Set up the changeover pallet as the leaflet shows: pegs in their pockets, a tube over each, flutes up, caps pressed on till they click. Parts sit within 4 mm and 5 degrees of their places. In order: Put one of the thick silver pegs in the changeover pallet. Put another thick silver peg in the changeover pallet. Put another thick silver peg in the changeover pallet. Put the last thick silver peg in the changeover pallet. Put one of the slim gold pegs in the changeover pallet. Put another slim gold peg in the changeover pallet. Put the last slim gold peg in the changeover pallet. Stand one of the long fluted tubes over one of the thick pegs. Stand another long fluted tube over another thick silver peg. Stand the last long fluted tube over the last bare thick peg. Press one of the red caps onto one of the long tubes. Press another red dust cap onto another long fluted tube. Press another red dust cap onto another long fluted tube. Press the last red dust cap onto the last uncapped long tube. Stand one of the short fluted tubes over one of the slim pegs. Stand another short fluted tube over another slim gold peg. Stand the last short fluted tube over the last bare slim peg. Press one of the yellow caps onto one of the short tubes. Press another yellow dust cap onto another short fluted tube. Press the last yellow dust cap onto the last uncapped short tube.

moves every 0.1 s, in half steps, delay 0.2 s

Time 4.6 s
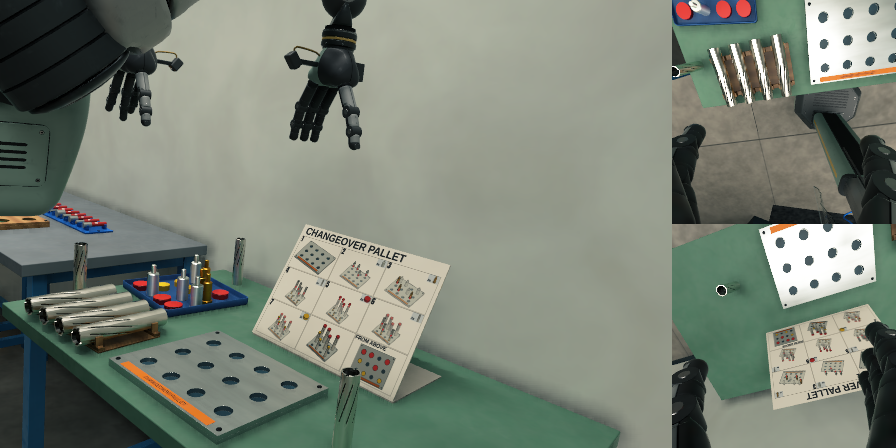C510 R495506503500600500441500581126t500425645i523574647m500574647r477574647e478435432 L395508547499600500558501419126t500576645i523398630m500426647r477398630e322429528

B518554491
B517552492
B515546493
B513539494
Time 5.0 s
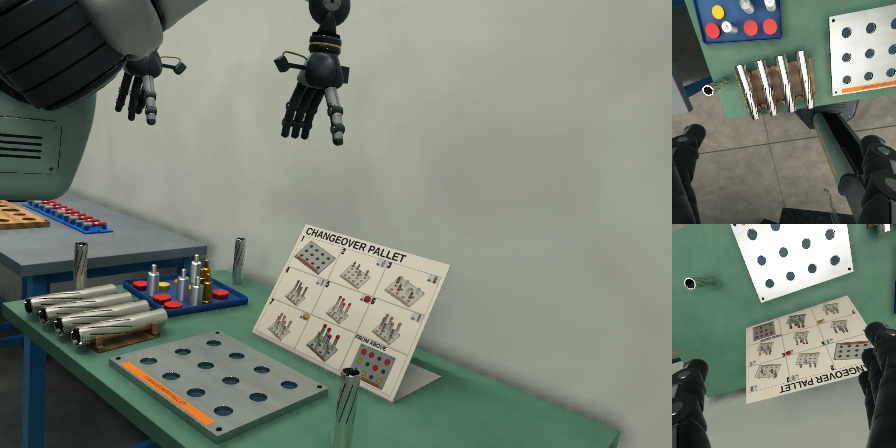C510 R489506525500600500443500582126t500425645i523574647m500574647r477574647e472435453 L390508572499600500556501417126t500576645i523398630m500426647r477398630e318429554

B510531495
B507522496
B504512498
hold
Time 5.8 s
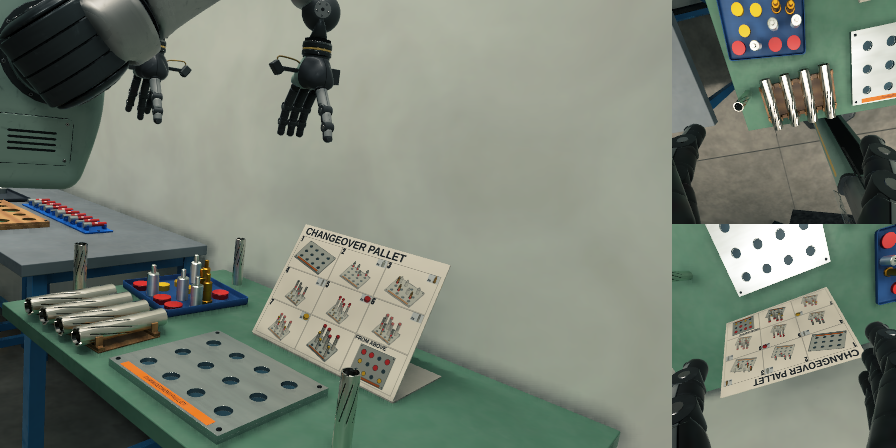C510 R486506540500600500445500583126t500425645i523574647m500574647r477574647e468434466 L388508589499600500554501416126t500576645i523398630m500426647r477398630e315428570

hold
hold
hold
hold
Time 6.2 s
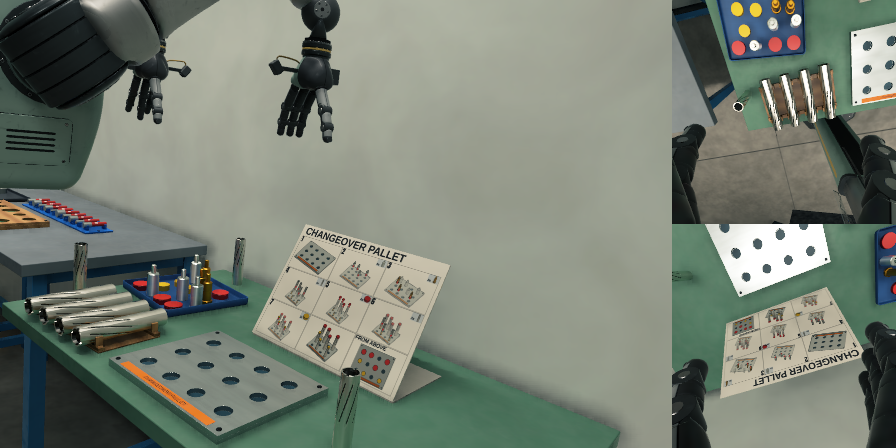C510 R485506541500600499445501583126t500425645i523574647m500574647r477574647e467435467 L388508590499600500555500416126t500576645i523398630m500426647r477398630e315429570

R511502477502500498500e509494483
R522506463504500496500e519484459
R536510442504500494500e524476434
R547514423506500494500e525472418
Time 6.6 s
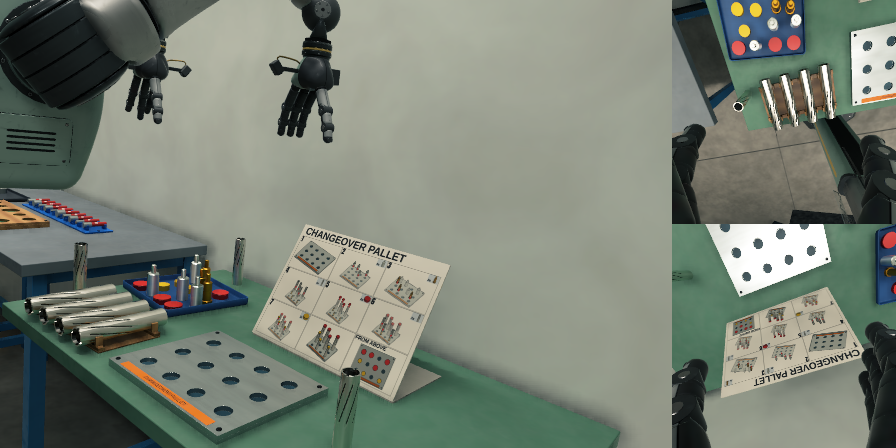C510 R487507538501600500445501583126t500425645i523574647m500574647r477574647e470433462 L388508589499600500555501416126t500576645i523398630m500426647r477398630e315429570

R552516412506500494500e532482408 L500498496
R554516410506500494500e536496411
R556516410505500492500e534504412
R556518410505500492500e530508412
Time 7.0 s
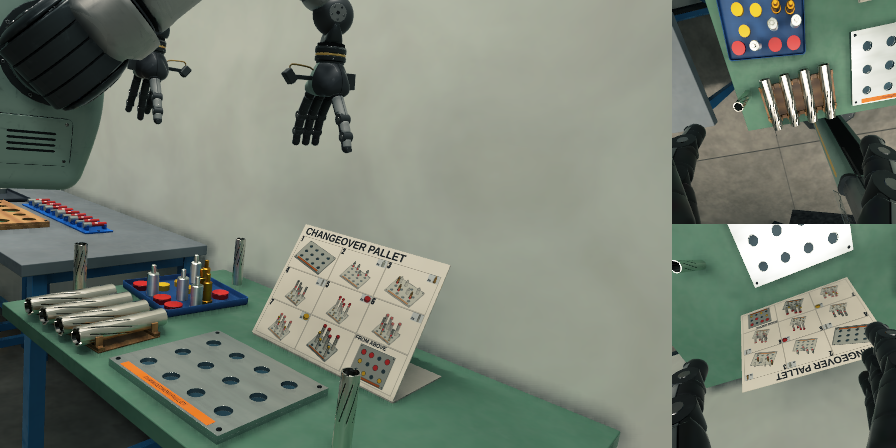C510 R498510522506600504445500583126t500425645i523574647m500574647r477574647e477429442 L388508589499600500555501416126t500576645i523398630m500426647r477398630e315429570

R556516410505500492500e530518412
R556516412505500492500
R556518408505500492500
R556516408505500492500
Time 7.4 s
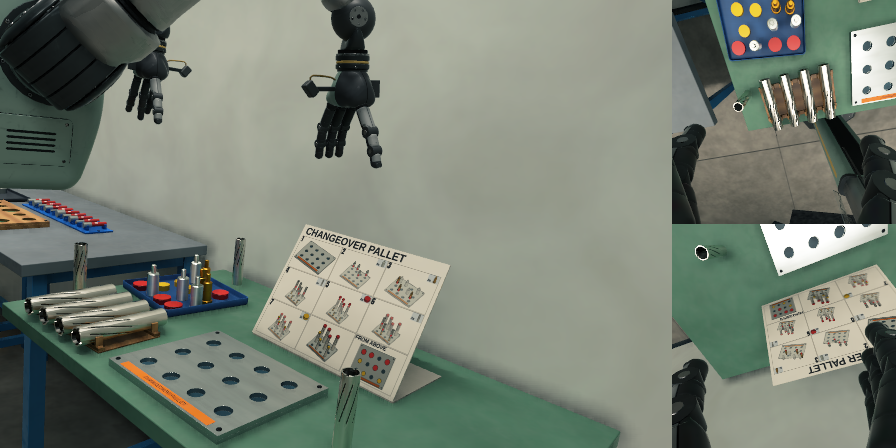C510 R511514503512599508445500583126t500425645i523574647m500574647r477574647e483432421 L388508589499600500555500416126t500576645i523398630m500426647r477398630e315429570

R556516410505500492500e507522419
R556518410503502492500e503524422
R554518412503502492500
R556518414505500492500e509548421
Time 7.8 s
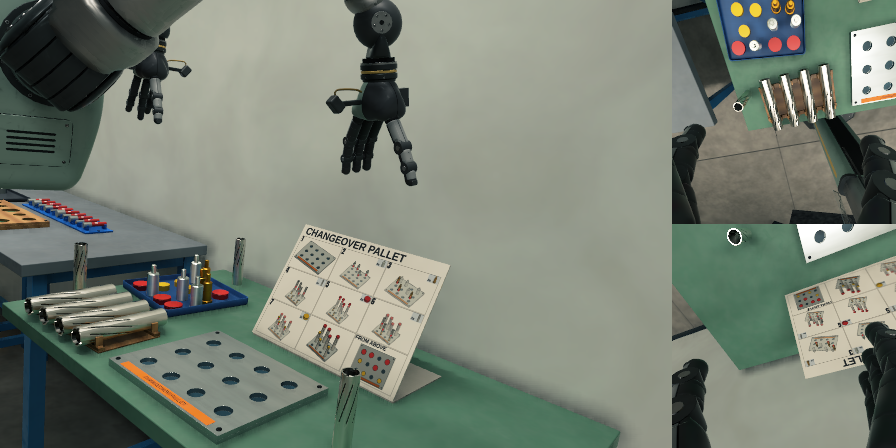C510 R524518483518598512445500583126t500425645i523574647m500574647r477574647e485437402 L388508589499600500555501416126t500576645i523398630m500426647r477398630e315429570

R558518410505500492500e505554422
R556516410505500492500
R551516417503500492500
R543514427503500492500e496552446
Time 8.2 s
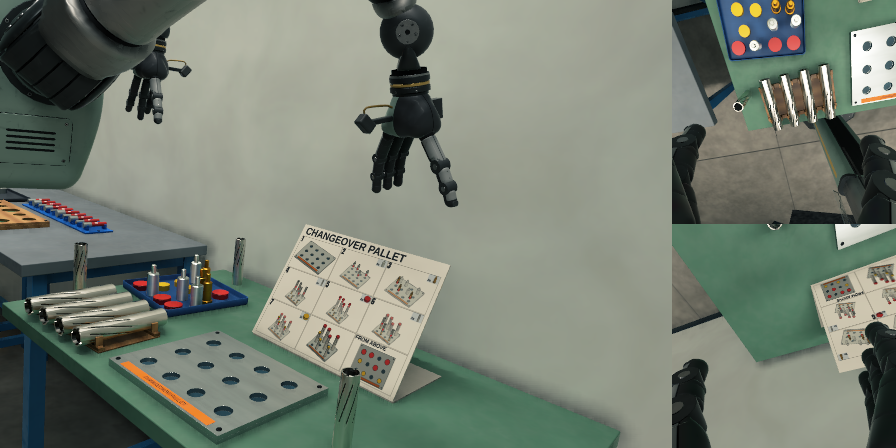C510 R537522464523596516445499583126t500425645i523574647m500574647r477574647e485448384 L388508589499600500555501416126t500576645i523398630m500426647r477398630e315429570

R533508448504502494500
R520504467502502496500
R507500486
hold
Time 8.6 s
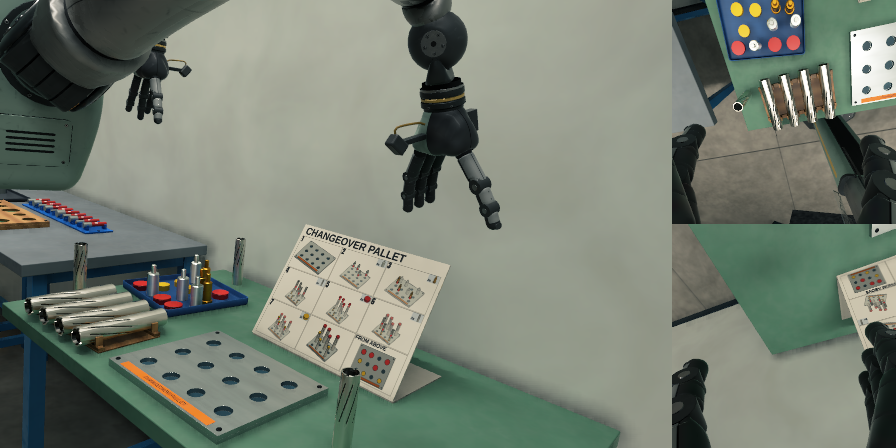C510 R546525450528594519445499584126t500425645i523574647m500574647r477574647e484457374 L388508589499600500555501416126t500576645i523398630m500426647r477398630e315429570

hold
hold
hold
hold
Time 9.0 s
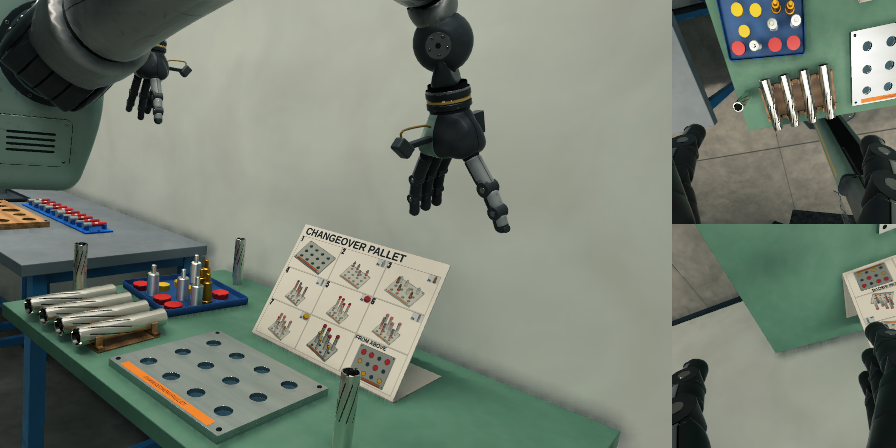C510 R547525449529594519445500584126t500425645i523574647m500574647r477574647e484457374 L388508589499600500555501416126t500576645i523398630m500426647r477398630e315429570

hold
R496496498
hold
hold
hold
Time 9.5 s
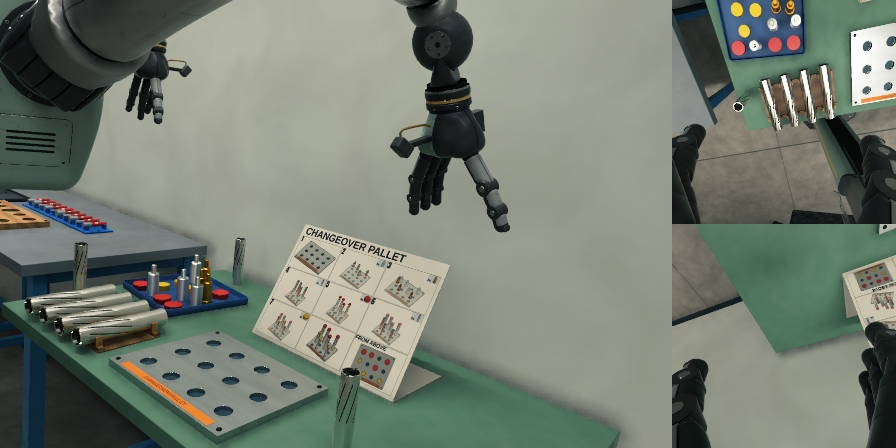C510 R547525449529594519445500584126t500425645i523574647m500574647r477574647e483457374 L388508589499600500555501416126t500576645i523398630m500426647r477398630e315429570

hold
L496500500500498498500
L492502505500492498500
L489502509498488496500
L487504513498484494500e484512503
L483508517497478492500e480516501
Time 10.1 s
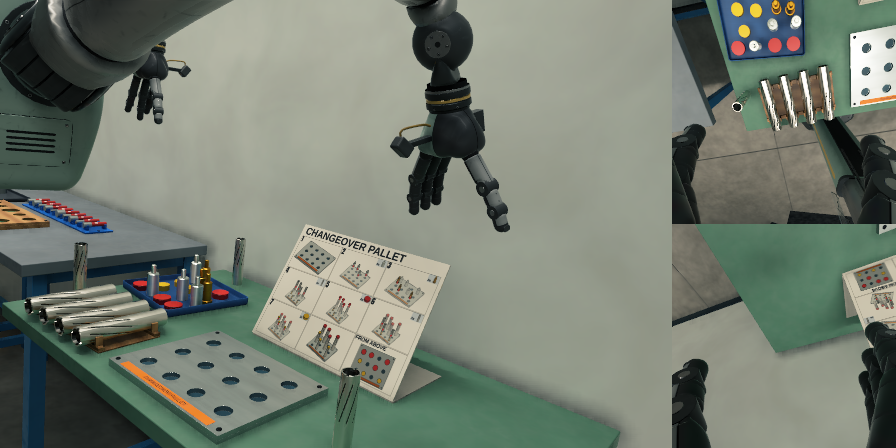C510 R547525449529594519445500584126t500425645i523574647m500574647r477574647e483457374 L387508590500600500558500418126t500576645i523398630m500426647r477398630e313430570

L481510519497474492500e474522504
L479514521495472490500e472528506
L477518524493468490500
L477524524491464491500
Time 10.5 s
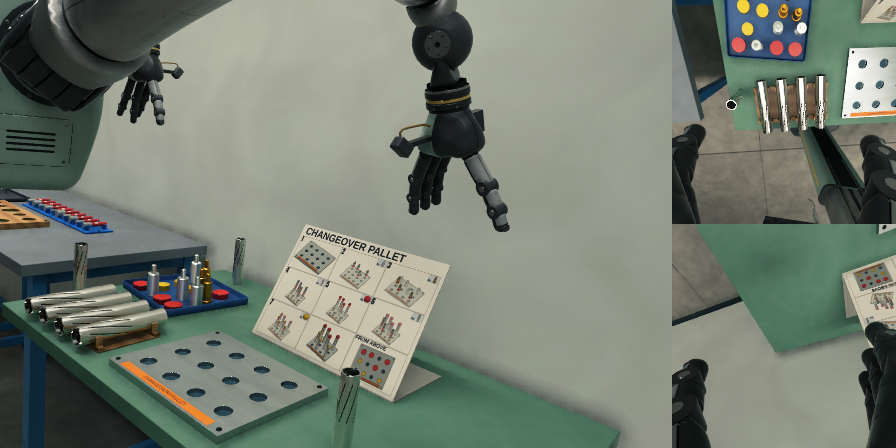C510 R546525449529594519445500584126t500425645i523574647m500574647r477574647e483457374 L384510594506600498571494430126t500576645i523398630m500426647r477398630e307435571

L477530522491462491500
L479536521489460489500
L485540519485460489500
L489546517483458491500e477558518
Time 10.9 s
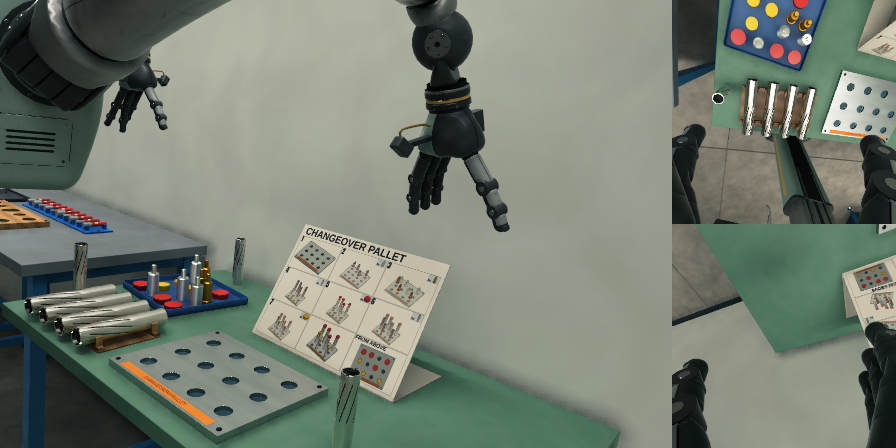C510 R546525449529594519445500584126t500425645i523574647m500574647r477574647e484457374 L380516599516599494586483452126t500576645i523398630m500426647r477398630e299446573

L495552512484458493500e481564521
L501556508482458493500e485568523
L508560503480460495500e492570527
R498500498 L514564499478462497500e498570528
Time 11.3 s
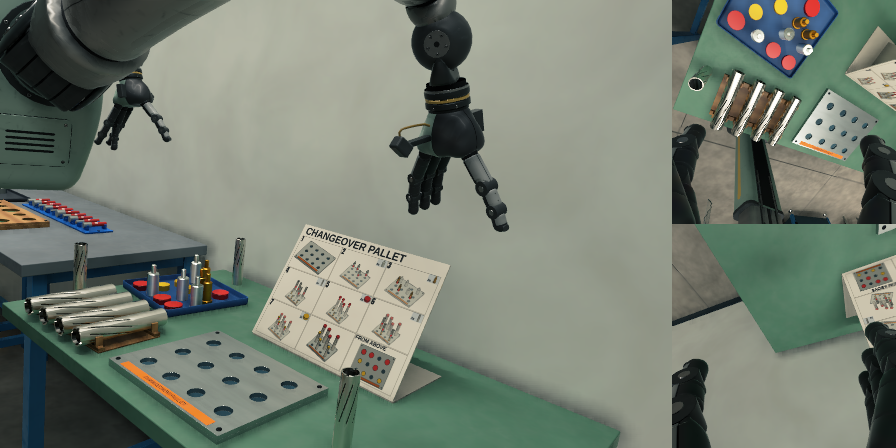C510 R546525449529594519445500584126t500425645i523574647m500574647r477574647e484457374 L379527603526596488595473485126t500576645i523398630m500426647r477398630e294460577

L522564495478464499500e506568530
L530562492480466503500e518566535
L535562488480468505500e526564536
L539560483480470507500e534558536
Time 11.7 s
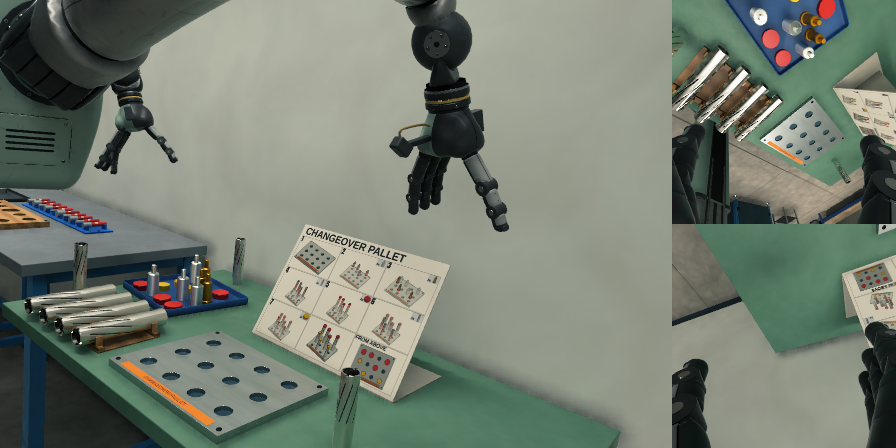C510 R546525449529594519445500584126t500425645i523574647m500574647r477574647e484457374 L383541603532592480594471518126t500576645i523398630m500426647r477398630e296475584

L541556481483472509500e538546534
L543554481485474513500e545538537
L541548483489476515500e551532537
L539542483493478516500
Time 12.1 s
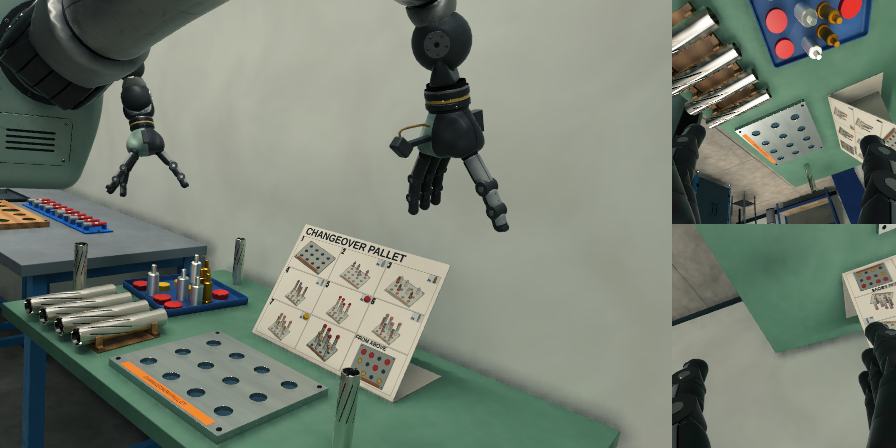C510 R546525449529594519445500584126t500425645i523574647m500574647r477574647e483457374 L392554600532591473589482543126t500576645i523398630m500426647r477398630e304485591

L535538488495478516500
L530534492499480518500e552514529
Re500494502 L526528496501482518500e554494527
L522522501505482518500e552484523
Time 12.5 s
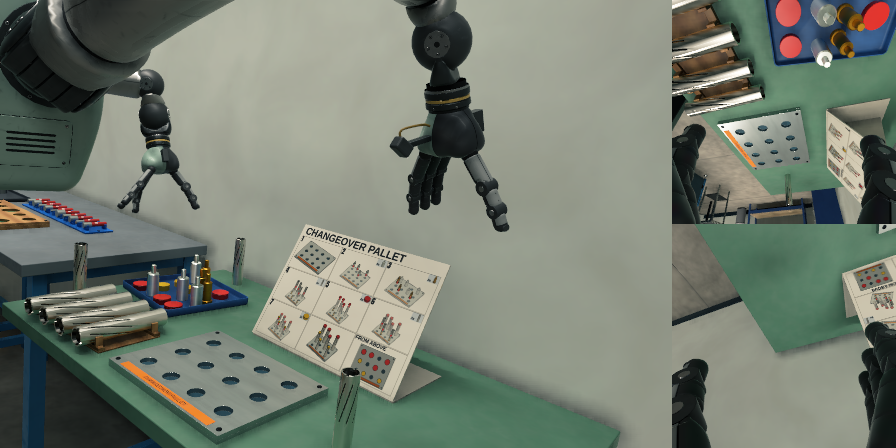C510 R547525449529594519445500584126t500425645i523574647m500574647r477574647e483457374 L401564597525593473581496558126t500576645i523398630m500426647r477398630e315490598

L519520509509478521500e558478524
L515518515511476521500e557474520
L509512517511480517500e547474515
Re504504504 L503506520513482515500e539476511
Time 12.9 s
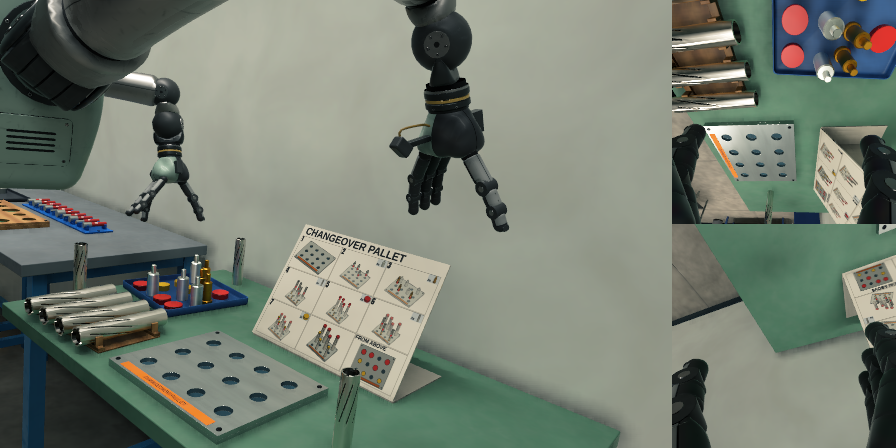C510 R546525449529594519445500584126t500425645i523574647m500574647r477574647e483456374 L405569598515597479572504569126t500576645i523398630m500426647r477398630e325486602

L499502522515484513500e539472507
L495500522513486511500e530478506
L495496522513486509500e528476504
L493496520511488509500e526478504
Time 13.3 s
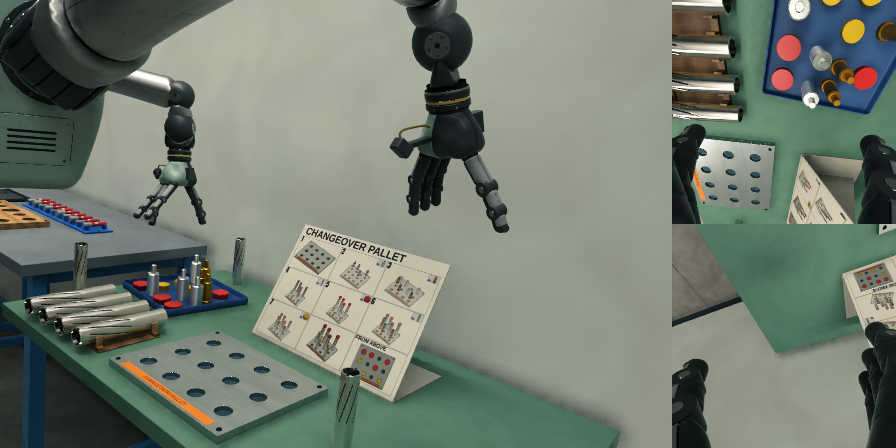C510 R546525449529594519445500584126t500425645i523574647m500574647r477574647e483457374 L406571603507599489562504578126t500576645i523398630m500426647r477398630e332481604

L495494520511490507500e522480503
L495496516508492505500e518480501
L497496512506494504500
L497496508504496502500
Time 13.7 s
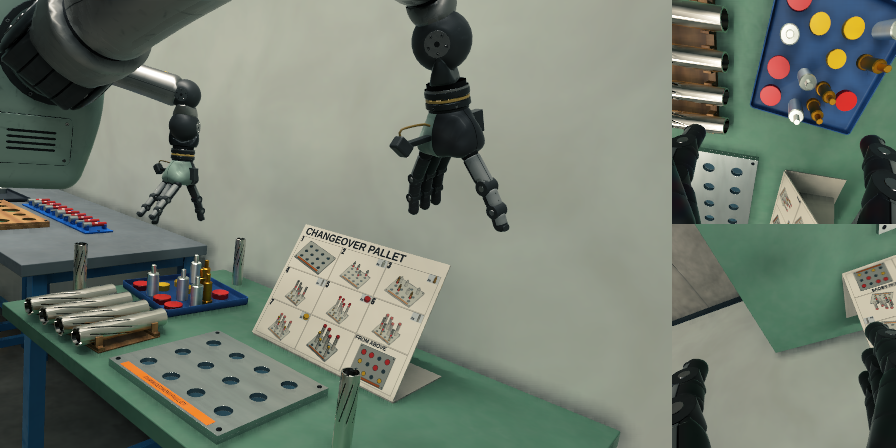C510 R546525449529594519445500584126t500425645i523574647m500574647r477574647e484457374 L405571608501600497555502584126t500576645i523398630m500426647r477398630e336477604

hold
L496498500502500500500
hold
hold
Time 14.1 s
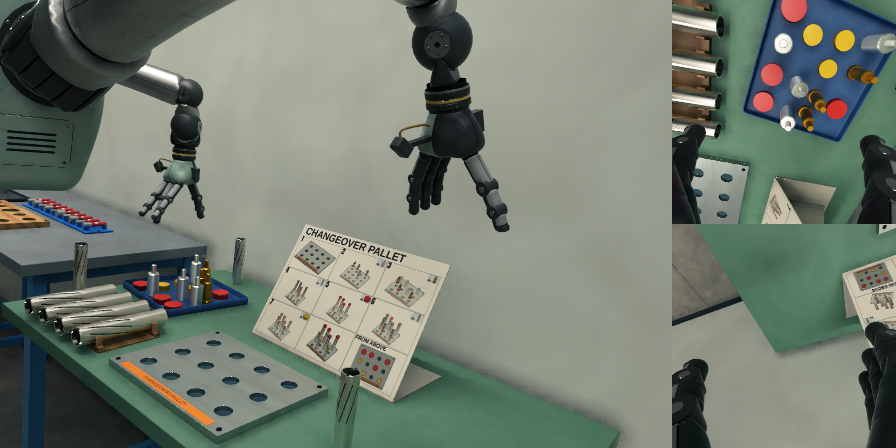C510 R546525449529594519445500584126t500425645i523574647m500574647r477574647e483457374 L405570610500600499553500585126t500576645i523398630m500426647r477398630e336476604

hold
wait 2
L496496496
hold
L498498498
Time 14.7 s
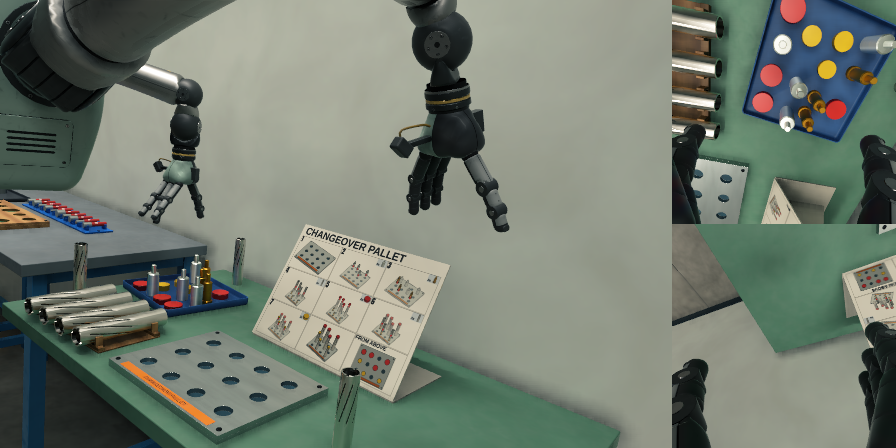C510 R547525449529594519445500584126t500425645i523574647m500574647r477574647e483457374 L405570609500600500553500585126t500576645i523398630m500426647r477398630e336476604

hold
hold
L484512507t500499500m500502500
L469530516t500495500m500505500
L452548527t500492500m500508500
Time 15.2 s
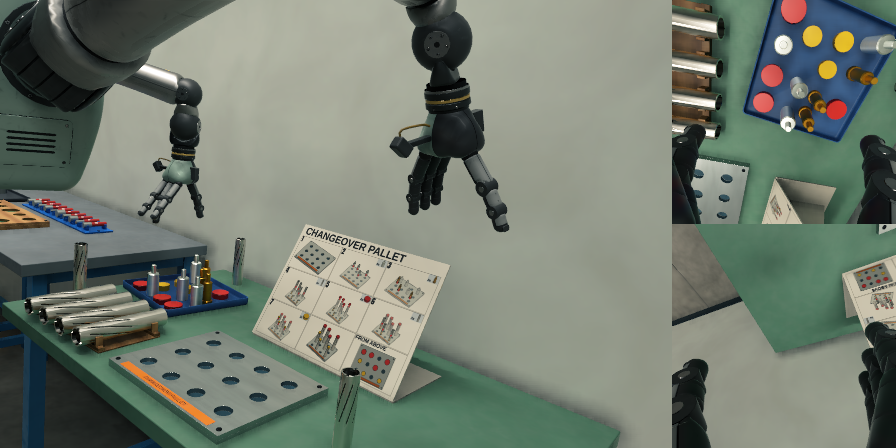C510 R547525449529594519445500584126t500425645i523574647m500574647r477574647e483457374 L405570610500600500553500585126t500576645i523398630m500426647r477398630e335477604

L440562534t500490500m500509500
L440570534500500500500t500490500m500510500e466536494
L448570529t500491500m500510500e478536495
L467558516t500493500m500511500e492528501
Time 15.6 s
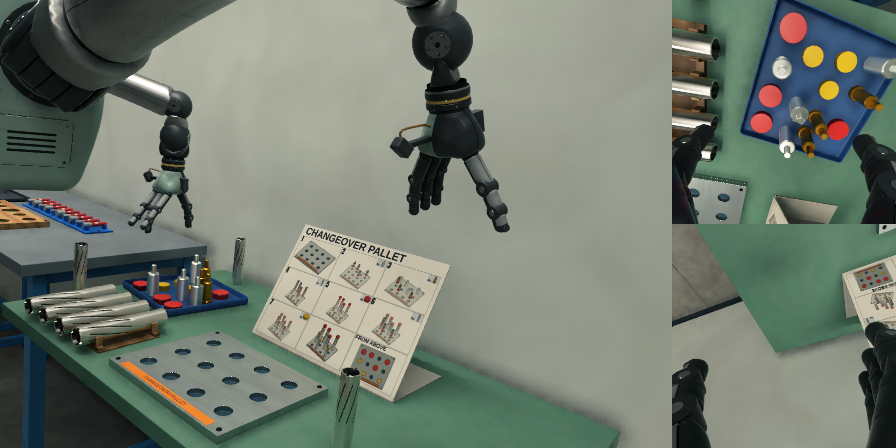C510 R546525449529594519445500584126t500425645i523574647m500574647r477574647e483458374 L394582616500600500553500585113t500566645i523398630m500436647r477398630e327484602

L486540505t500494500m500511500e504518502
L496520500t500494499m500511500e506508502
L500504498t500493499m500511500
Lt500493499m500511500
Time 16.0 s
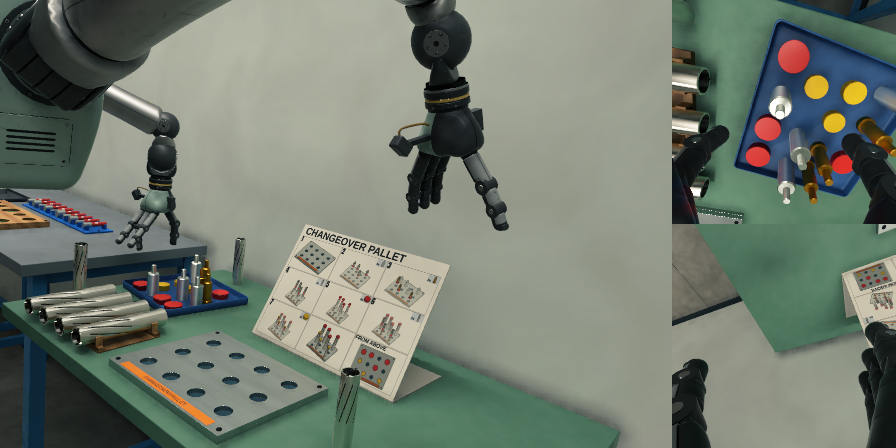C510 R546525449529594519445500584126t500425645i523574647m500574647r477574647e484457374 L388594620500600500552500585091t500558646i523398630m500449647r477398630e326489602

L498498496t500492500m500512500
Lt500491500m500512500
Lt500491500m500505500
Lt500491500m500505500
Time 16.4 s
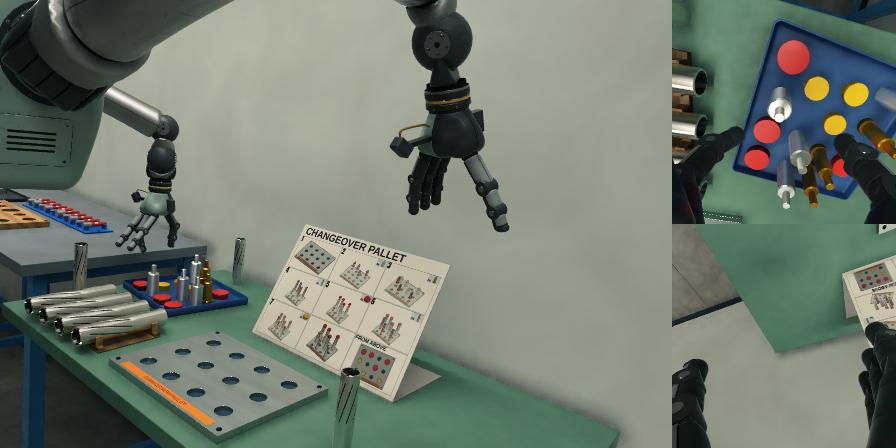C510 R546525449529594519445500584126t500425645i523574647m500574647r477574647e484457374 L388594620500600500552500585070t500550645i523398630m500462647r477398630e326489602

Lt500491500
Lt500491500
Lt500499500m500503500
Lt500492498i500501501m500515496r500501501
